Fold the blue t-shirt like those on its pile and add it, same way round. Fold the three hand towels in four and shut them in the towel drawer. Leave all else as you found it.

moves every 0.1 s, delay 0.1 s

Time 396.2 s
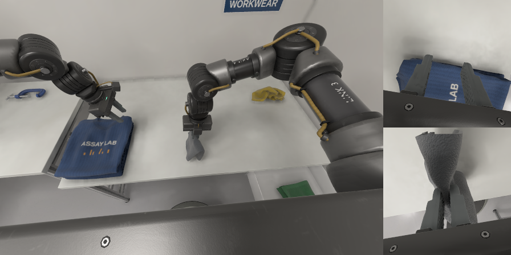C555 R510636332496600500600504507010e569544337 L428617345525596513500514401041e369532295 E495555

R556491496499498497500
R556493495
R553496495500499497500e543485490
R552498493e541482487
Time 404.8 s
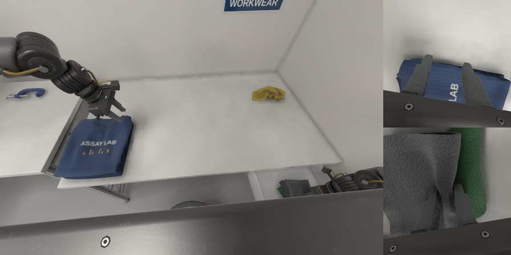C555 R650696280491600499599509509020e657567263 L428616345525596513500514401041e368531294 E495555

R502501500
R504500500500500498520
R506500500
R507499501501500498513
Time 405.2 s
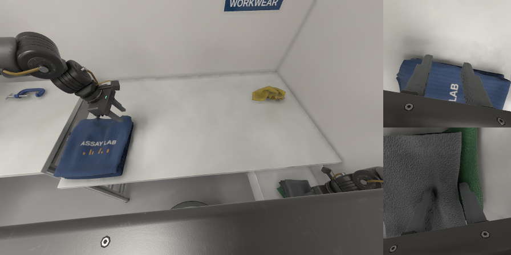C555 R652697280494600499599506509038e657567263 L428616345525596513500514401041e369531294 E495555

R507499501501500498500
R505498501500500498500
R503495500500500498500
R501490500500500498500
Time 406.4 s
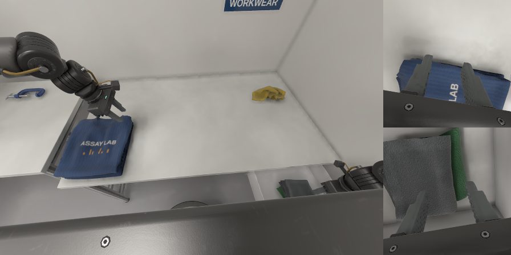C555 R654678282500600500600500509052e660556252 L428616345525596513500514401041e369531295 E495555

R494473510500501500500
R492473514500501500504
R490473518
R487472522500501500500
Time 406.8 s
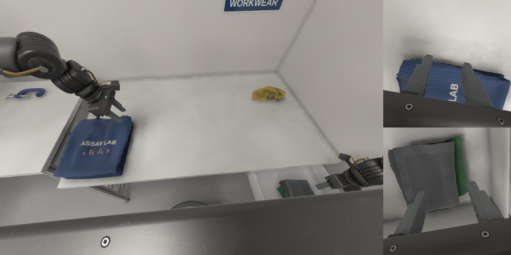C555 R652668286500600500600500508056e661552247 L428616345525596513500514401041e369531295 E495555

R485472525
R484472527499502500504
R482472529
R482474528
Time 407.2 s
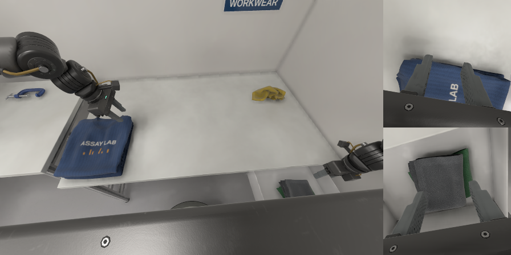C555 R646656297500600500600500506060e660551250 L428616345525596513500514401041e369531295 E495555

R487482519
hold
hold
hold
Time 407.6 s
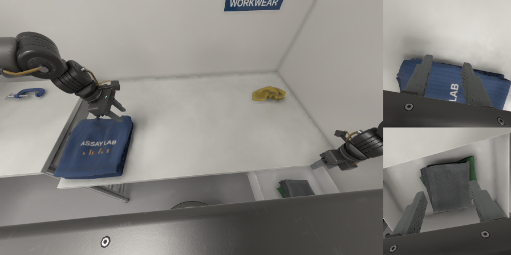C555 R642651302500600499600500506060e660552252 L428616345525596513500514401041e369531294 E495555

hold
R500500501
B501500500
B508500500
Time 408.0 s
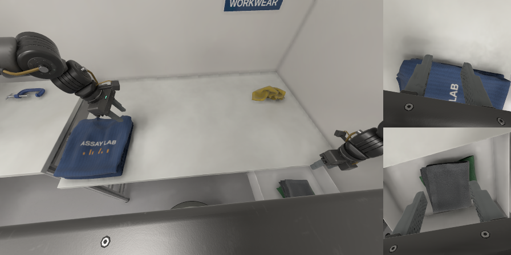C555 R642651302500600499600500506060e660552253 L428616345525596513500514401041e369531294 E495555

B521500500
B536500500
B548500500
B557500500
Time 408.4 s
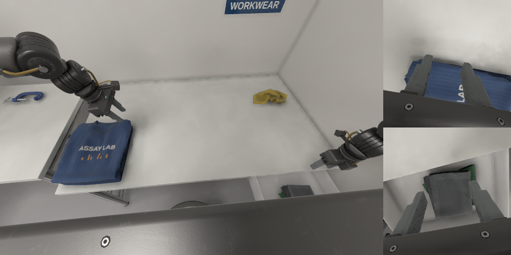C555 R642651303500600500600500506060e660552252 L428616346525596514500514401041e368531294 E495555

B561500500
B561500499
B557500499
B549500499
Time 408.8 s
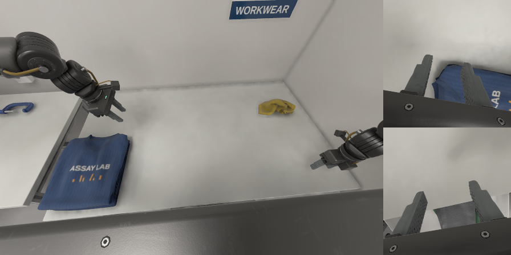C555 R642651302500600499600500506060e660552250 L428616345525596513500513401041e369531291 E495555

B537500500
B522500500
hold
hold
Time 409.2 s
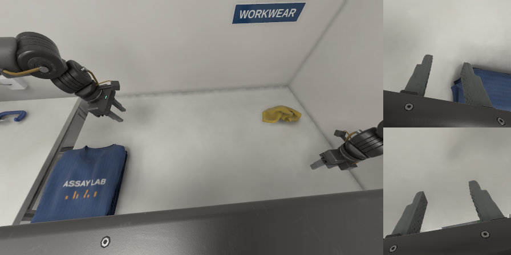C555 R642652301500600499600500506060e660552251 L428617345525596513500513401041e369531293 E495555

hold
R500500499
hold
hold
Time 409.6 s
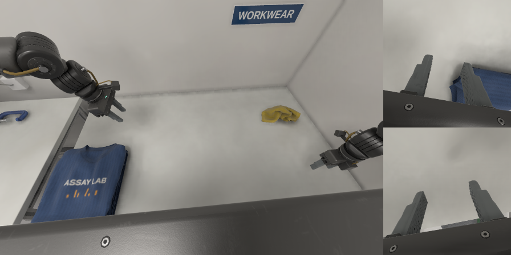C555 R642651302500600499600500506060e660552252 L428616345525596513500514401041e368531294 E495555

hold
hold
hold
hold
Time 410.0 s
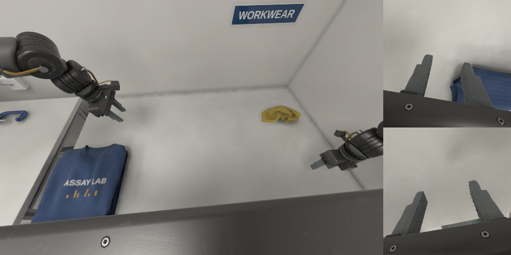C555 R642651302500600499600500506060e660552253 L428616346525596513500514401041e368531295 E495555

hold
R495497511500507500497
R491494522500513500500
R488493531500518500500
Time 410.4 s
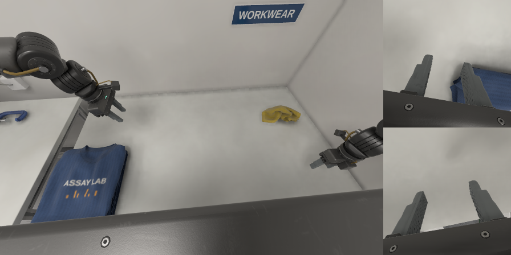C555 R641650305500600500600500498057e660553256 L428616346525596513500514401041e368531295 E495555

R488495532500518500496
R488496532500518500500
R488496531500518500500
R488496530500519500500
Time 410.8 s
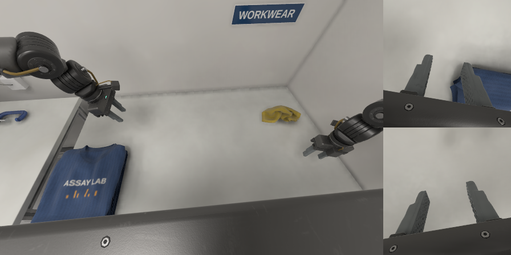C555 R637649315500600499597500478053e658555263 L428616345525596513500514401041e369531294 E495555

R489497529500519499496
R489498530500518499500
R489499530500518500500
R489499530500518500500
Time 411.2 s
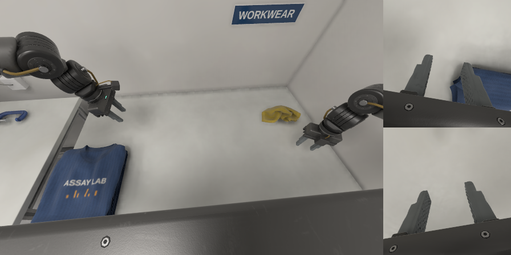C555 R632648328500600499588500453049e654559276 L428616345525596513500514401041e369531294 E495555

R490499529500519500496
R490499528500518500500
R490500528501518500500e487499527
R490500529501518500500e487497524
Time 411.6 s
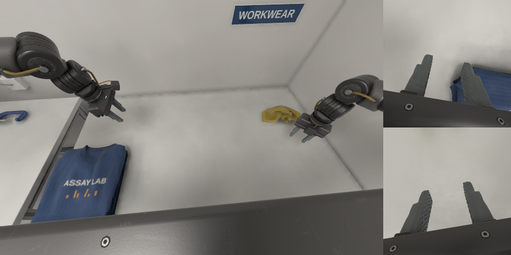C555 R629648338499600499576500435045e650561284 L428616345525596513500514401041e369531294 E495555

R491501529502518500500e487495524
R491502528502517500500e487499521
R491503528503517500497
R491504529503518500500
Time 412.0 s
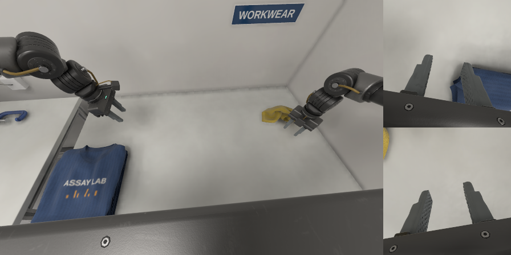C555 R625648350499600502557502418043e644560295 L428616345525596513500514401041e369531294 E495555

R492506528502518501500
R492507528502518501500
R492508528503517501500
R492509527503517500500
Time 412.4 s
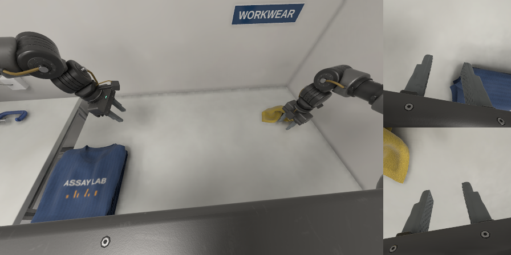C555 R622651360499600505536505407042e638562302 L428616345525596513500514401041e369531294 E495555

R492510526503517500500
R492511526502518500497
R492511527502518501500
R492512527503518501500
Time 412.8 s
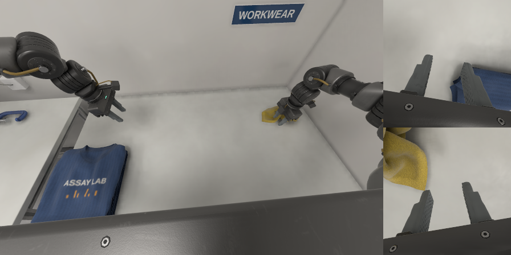C555 R619655370500600508514508401039e631566309 L428616345525596513500514401041e369531294 E495555

R493513526503518501500
R493514526503517500500
R494513525502516500500
R496509516502511500500
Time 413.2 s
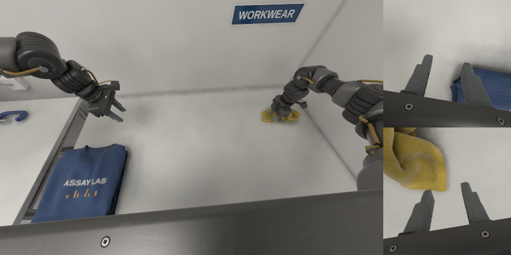C555 R617659379501599511494511401039e625569314 L428616345525596513500514401041e368531294 E495555

R498504507
R500500501
hold
hold
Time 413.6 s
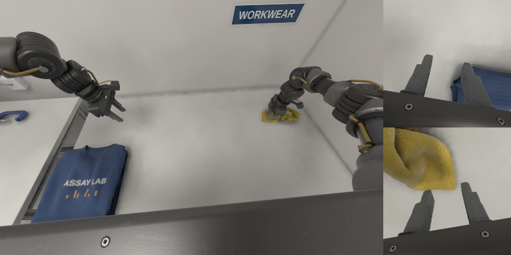C555 R616661382501599512487512402039e620571317 L428616345525596513500514401041e369531294 E495555

R499506503500502500497
R498512505500504500500
R497516505500505500500
R497515505500505500500
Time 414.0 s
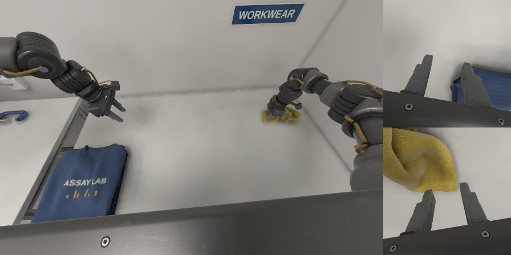C555 R616664383502599512484512402036e618572318 L428616345525596513500514401041e369531294 E495555

R498514503500505500500
R499514502500505500500
R500514502500504499500
R500513502500503500500
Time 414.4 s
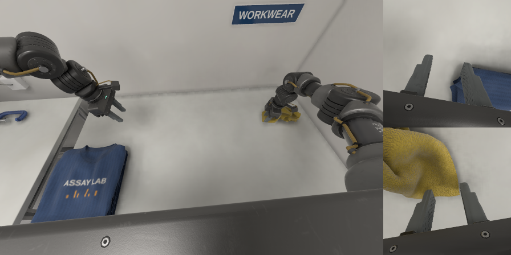C555 R615669384502599512477512403036e614576320 L428616345525596513500514401041e369531294 E495555

R500512501
R500509500500501500496
R500506501
R500505501501501499492
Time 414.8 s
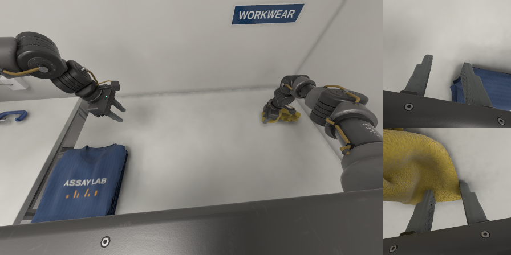C555 R615673385503599511475512404036e610579322 L428616345525596513500514401041e369531295 E495555

R501505503
R501505504502500500494
R501505504
R501505503502499500495
